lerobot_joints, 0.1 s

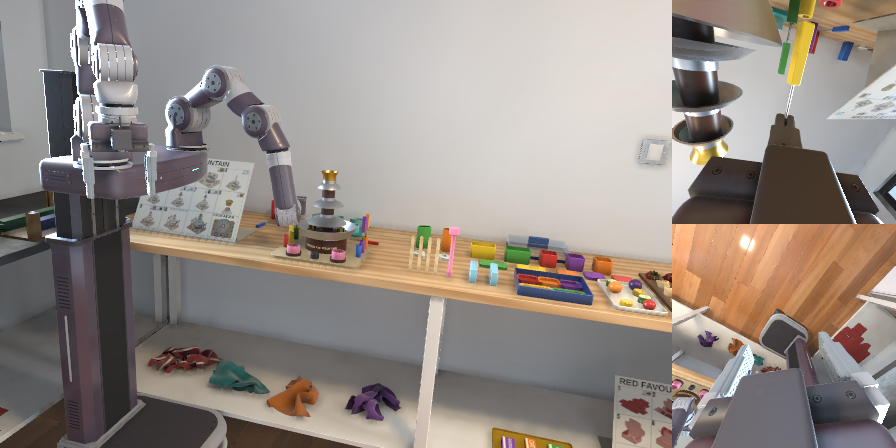R joints 46 -11 43 100 0 48 0, 277 -409 1136, 0 1 -100, -71 -70 0, 94. L joints -8 53 61 53 114 -95 168, 345 352 984, -28 96 0, -96 -28 1, 2. Torso joints 820. Base. Camera 896 -1207 1337, -24 94 -25, 96 26 6
{"right_j1.pos": 45.6, "right_j2.pos": -10.6, "right_j3.pos": 42.6, "right_j4.pos": 100.1, "right_j5.pos": 0.3, "right_j6.pos": 48.0, "right_j7.pos": -0.2, "right_grip.pos": 100, "left_j1.pos": -8.2, "left_j2.pos": 53.2, "left_j3.pos": 61.2, "left_j4.pos": 53.0, "left_j5.pos": 114.0, "left_j6.pos": -95.2, "left_j7.pos": 168.0, "left_grip.pos": 3, "t1.pos": 820.1, "forward.pos": 0.0, "left.pos": 0.0, "turn_left.pos": 0.0}

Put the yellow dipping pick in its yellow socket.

{"right_j1.pos": 45.6, "right_j2.pos": -10.5, "right_j3.pos": 42.6, "right_j4.pos": 100.1, "right_j5.pos": 0.3, "right_j6.pos": 48.0, "right_j7.pos": -0.2, "right_grip.pos": 100, "left_j1.pos": -8.2, "left_j2.pos": 53.4, "left_j3.pos": 61.0, "left_j4.pos": 52.9, "left_j5.pos": 114.0, "left_j6.pos": -95.3, "left_j7.pos": 167.9, "left_grip.pos": 0, "t1.pos": 820.1, "forward.pos": 0.0, "left.pos": -0.1, "turn_left.pos": 0.0}
